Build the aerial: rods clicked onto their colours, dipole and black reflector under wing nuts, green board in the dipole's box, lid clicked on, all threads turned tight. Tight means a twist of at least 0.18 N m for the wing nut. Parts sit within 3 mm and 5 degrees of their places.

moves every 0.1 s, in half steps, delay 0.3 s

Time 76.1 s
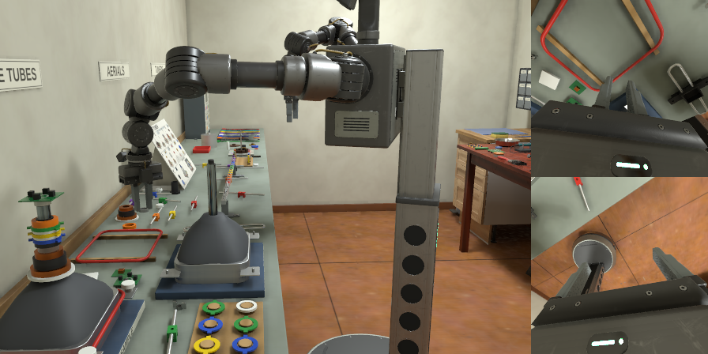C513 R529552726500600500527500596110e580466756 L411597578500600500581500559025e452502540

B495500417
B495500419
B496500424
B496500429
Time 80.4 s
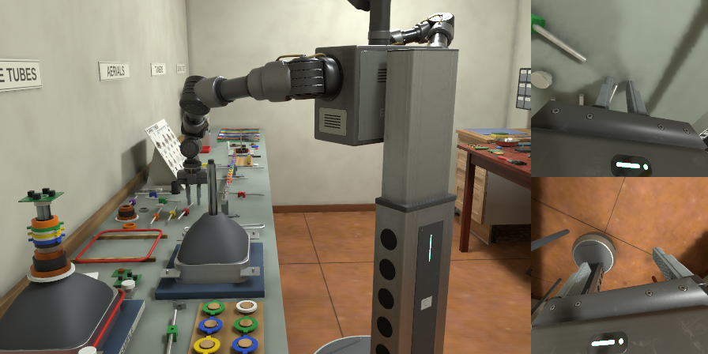C513 R611552734500600500577500564110e670466730 L431625679500600500600500503025e446521629

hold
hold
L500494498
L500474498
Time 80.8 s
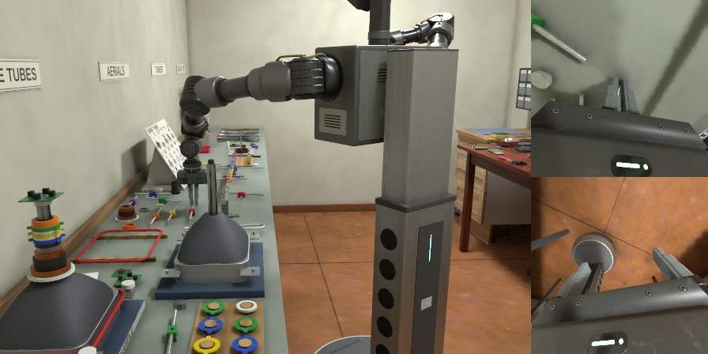C513 R611552734500600500577500564110e670466730 L431625679500600500600500503007e446521629

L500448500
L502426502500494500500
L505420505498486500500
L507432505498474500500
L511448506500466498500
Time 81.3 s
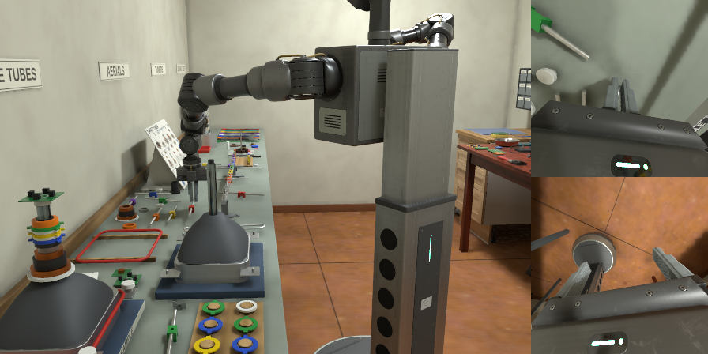C513 R611552734500600500577500564110e670466730 L431620679500600500600500503007e444517628

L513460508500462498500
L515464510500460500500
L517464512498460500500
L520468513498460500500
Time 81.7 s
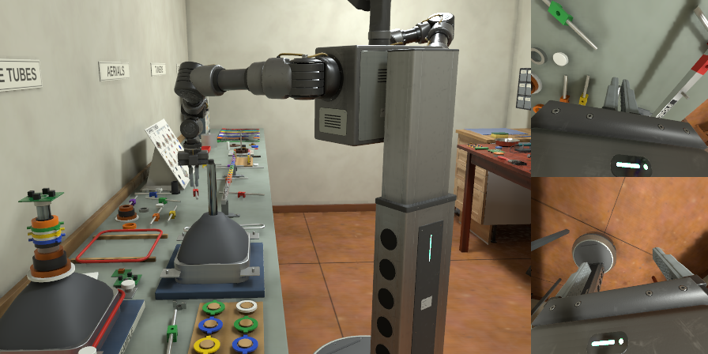C513 R611552734500600500577500564110e670466730 L432606680500600500598500519007e443509626

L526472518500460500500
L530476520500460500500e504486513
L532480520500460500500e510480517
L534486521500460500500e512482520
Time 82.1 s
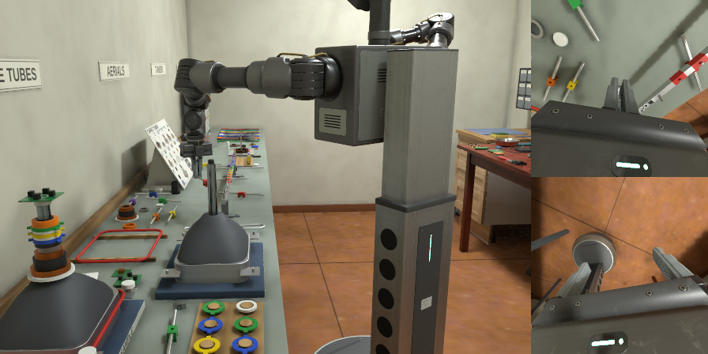C513 R611552734500600500577500564110e670466730 L435599682500600500589500546007e443507626

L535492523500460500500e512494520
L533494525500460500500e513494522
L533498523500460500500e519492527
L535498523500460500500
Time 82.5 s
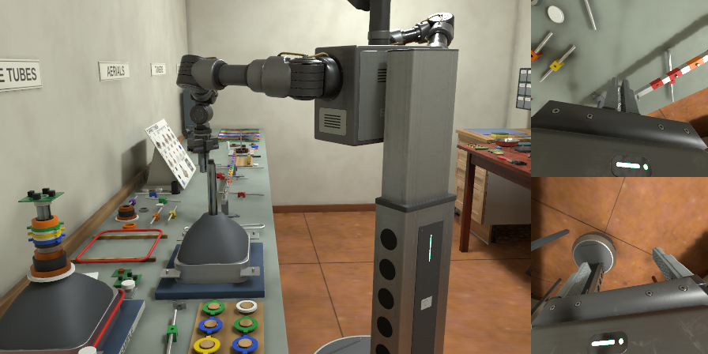C513 R611552734500600500577500564110e670466730 L442595686500600500572500569007e445504629

L537502523500460500500
L535502523500460498500e517500524
L533502523500460500500e517496524
L533502523500460500500e519502525
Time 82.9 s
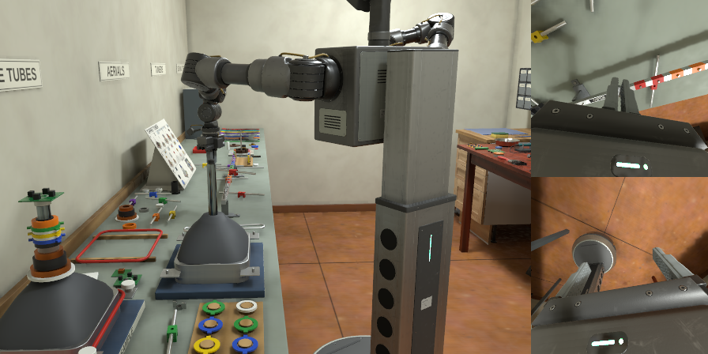C513 R611552734500600500577500564110e670466730 L449594691500600500550500586007e448503634

L535508523500460500500e519510525
L531508522500460500500e515512522
L524512517500466500500
L517516510500476500500
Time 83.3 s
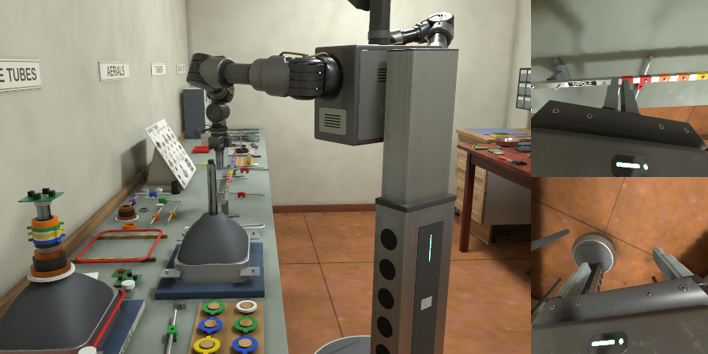C513 R611553734500600500577500564110e670466730 L456595695500600500524500597007e451503639

L508518503500486500500
L502520500
L500514500
L500508500
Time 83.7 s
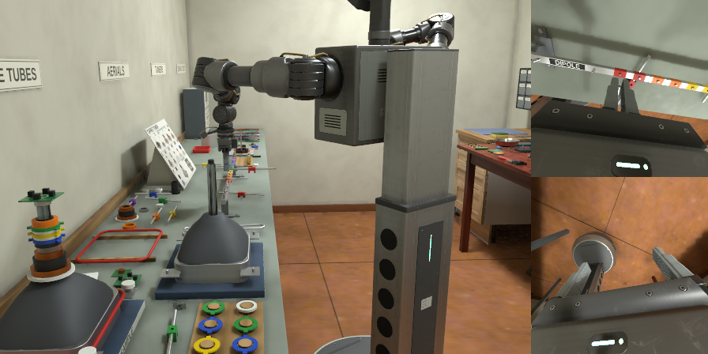C513 R611552734500600500577500564110e670466730 L461597699500600500500500600007e454506643

hold
hold
hold
hold
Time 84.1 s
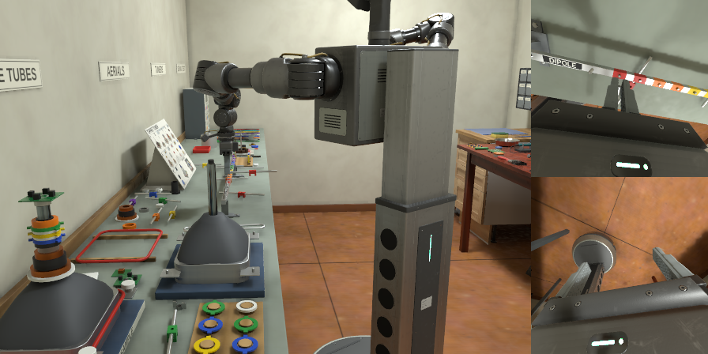C513 R611552734500600500577500564110e670466730 L461600699500600500498500600007e455508643

hold
L505498491500508500500
L514498484500516500500
L522500473500526500500
L527502467500534498500
L527506465500536498500
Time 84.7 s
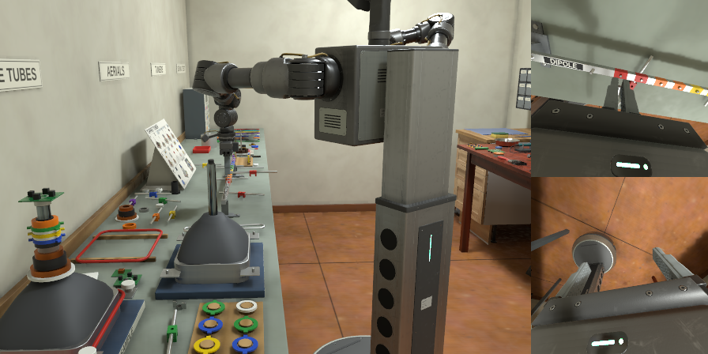C513 R611552734500600500577500564110e670466730 L462600698500600500501500600007e454508643

L529510465500536498500
L529516467500536500500
L524520469498536500500
L522528473498538500500
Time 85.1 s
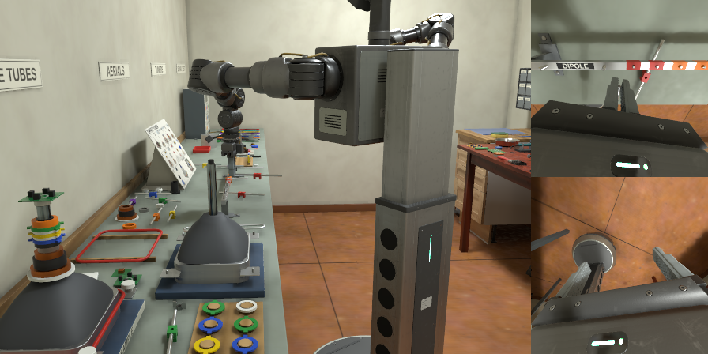C513 R611552734500600500577500564110e670466730 L467601692500600500524500597007e451507639

L519532478500538500500
L514538484500536500500
L510542487500536500500
L505544493500536498500
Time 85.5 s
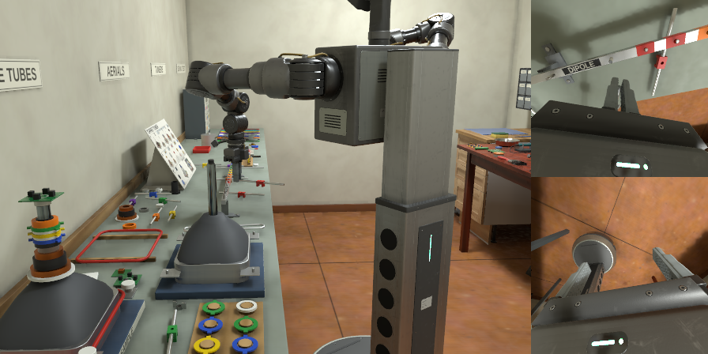C513 R611552734500600500577500564110e670466730 L472606686500600499549500587007e450509637

L502544498502534500500e505518505
L500548500500524500500e511522511
L500548500500512500500
L500538500
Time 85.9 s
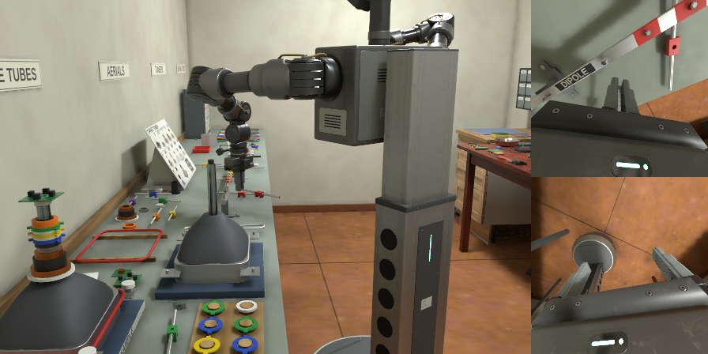C513 R611552734500600500577500564110e670466730 L474614684501600500569500572007e450513637

L500526498
L500514500
L500508500500500500518
hold
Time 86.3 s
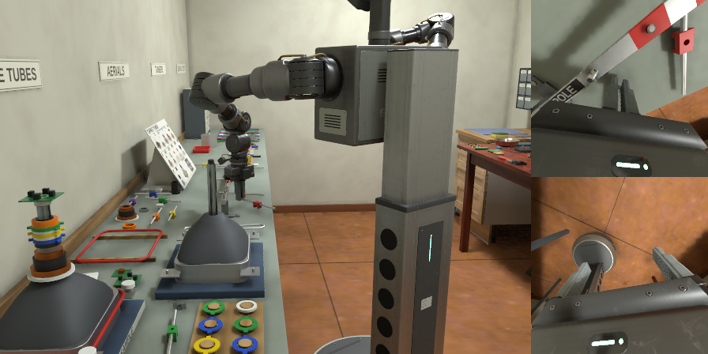C513 R611552734500600500577500564110e670466730 L474623684500600500575500566007e452518639

L500502498
hold
L500496498
L500478500
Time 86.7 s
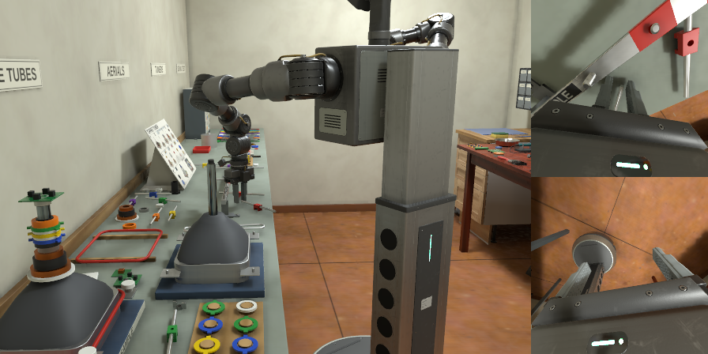C513 R611552734500600500577500564110e670466730 L474625684500600500575500566025e452520639

L504458497
L519444480
L536444460
L550460444
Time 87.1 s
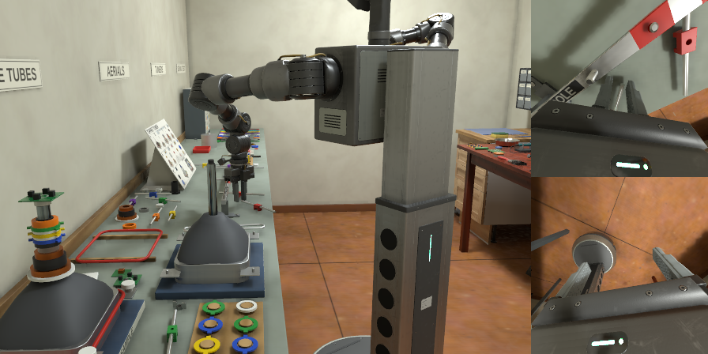C513 R611552734500600500577500564110e670466730 L474622684500600500575500566025e452519639

L557476435500500500500e488484484
L550492440
L541498453
L528500469
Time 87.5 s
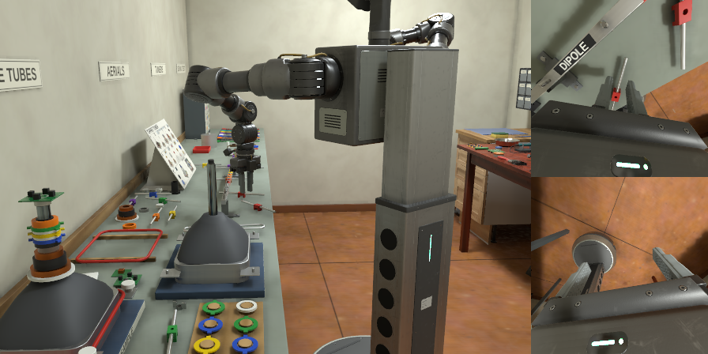C513 R611552734500600500577500564110e670466730 L482613675500600500575500566025e449512635

L517500482
L509500491
L505502495
hold
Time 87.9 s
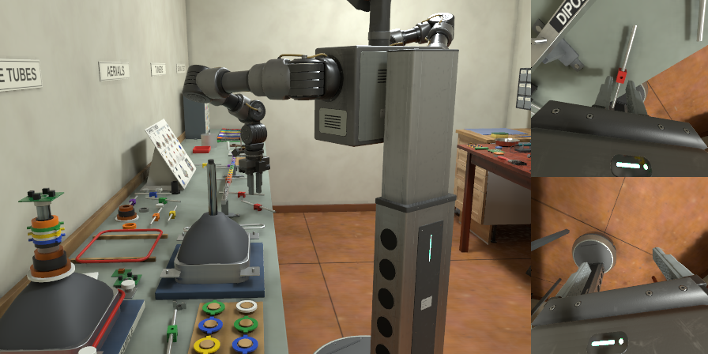C513 R611552734500600500577500564110e670466730 L489612667500600500575500566025e448512634

hold
hold
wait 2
L506522503
L510544503
